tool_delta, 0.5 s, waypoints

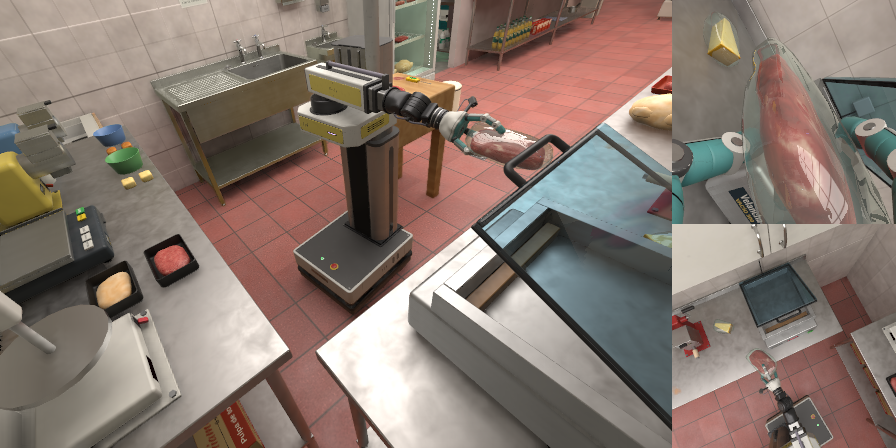R 373 449 790, 71 20 -68, -52 -49 -70, 44, tips 0 -21 144, 34 29 151, -20 14 147. Camera 704, -8 66 75, 99 11 0

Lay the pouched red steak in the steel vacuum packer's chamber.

R420676472493501501485t500518491i482481495m510496496
